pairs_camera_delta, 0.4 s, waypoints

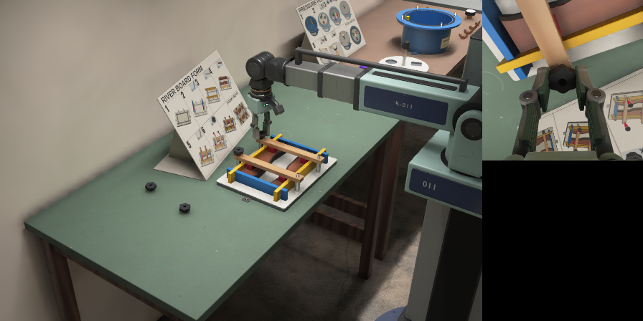R 63 -88 1839, 2 84 54, -82 32 -48, 28. Base. Camera 994, -1 -84 -54

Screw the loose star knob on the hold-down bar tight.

position x=+0 y=+1 z=-1 rotation rx=+0.9 ry=+49.0 rz=+31.1 grip=-28 | base forward=+0 left=+0 turn_left=+0.0
